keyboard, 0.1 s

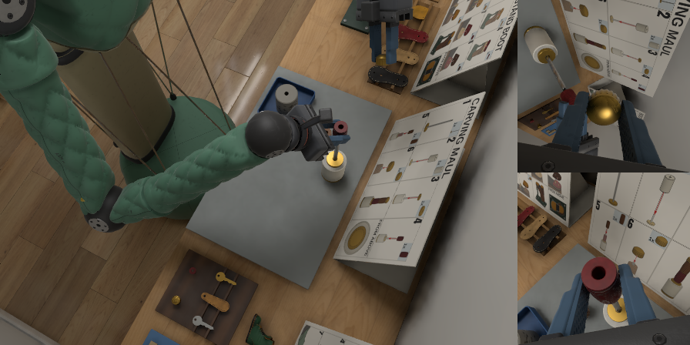R 102 958 461, 70 64 31, 41 0 -91, 31. L 193 862 582, 6 71 -71, 56 -61 -56, 31. Camera 1213, -7 93 36, 100 8 0

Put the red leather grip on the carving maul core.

R> f2 x30 L> x31
